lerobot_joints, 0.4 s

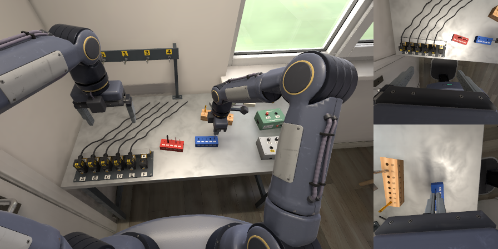R joints -6 44 -2 93 -26 47 117, 508 -170 89, 0 0 -100, -100 6 0, 3. L joints -22 10 -4 97 -19 80 22, 403 181 332, 0 0 -100, 0 -100 0, 110. Torso joints 539. Camera 48 -6 746, 61 -5 -79, -8 -100 0
{"right_j1.pos": -6.2, "right_j2.pos": 44.4, "right_j3.pos": -2.0, "right_j4.pos": 93.2, "right_j5.pos": -26.0, "right_j6.pos": 46.9, "right_j7.pos": 117.1, "right_grip.pos": 3, "left_j1.pos": -21.6, "left_j2.pos": 10.2, "left_j3.pos": -4.2, "left_j4.pos": 96.6, "left_j5.pos": -18.7, "left_j6.pos": 80.0, "left_j7.pos": 21.7, "left_grip.pos": 100, "t1.pos": 539.0}

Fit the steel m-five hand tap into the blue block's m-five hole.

{"right_j1.pos": -6.0, "right_j2.pos": 45.6, "right_j3.pos": -2.4, "right_j4.pos": 93.4, "right_j5.pos": -26.3, "right_j6.pos": 45.4, "right_j7.pos": 117.2, "right_grip.pos": 0, "left_j1.pos": -21.6, "left_j2.pos": 10.2, "left_j3.pos": -4.2, "left_j4.pos": 96.6, "left_j5.pos": -18.7, "left_j6.pos": 80.0, "left_j7.pos": 21.7, "left_grip.pos": 100, "t1.pos": 539.1}
